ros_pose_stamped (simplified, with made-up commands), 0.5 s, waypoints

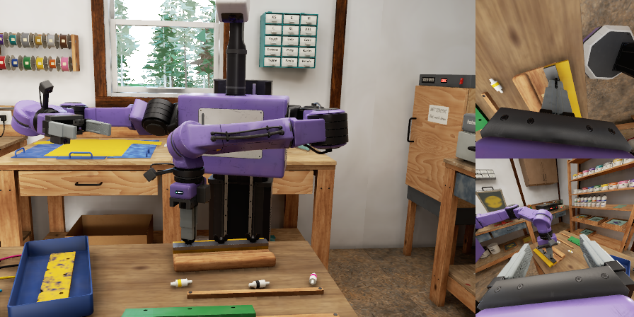R 481 -266 274, 32 95 -7, 95 -31 5, 94. L 507 -21 55, 0 0 -100, -99 14 0, 3. Camera 1385 232 413, -97 -16 -20, -17 99 2
right_pose: {position: {x: 0.4811, y: -0.2659, z: 0.2740}, orientation: {x: -0.583, y: -0.442, z: -0.563, w: 0.385}}
right_gripper: {position: 0.0940}
left_pose: {position: {x: 0.5067, y: -0.0210, z: 0.0550}, orientation: {x: -0.656, y: 0.755, z: 0.000, w: 0.001}}
left_gripper: {position: 0.0032}

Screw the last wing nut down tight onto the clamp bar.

right_pose: {position: {x: 0.4814, y: -0.2666, z: 0.2735}, orientation: {x: -0.583, y: -0.442, z: -0.563, w: 0.385}}
left_pose: {position: {x: 0.5060, y: -0.0218, z: 0.0547}, orientation: {x: -0.036, y: 0.999, z: -0.001, w: 0.001}}
left_gripper: {position: 0.0001}
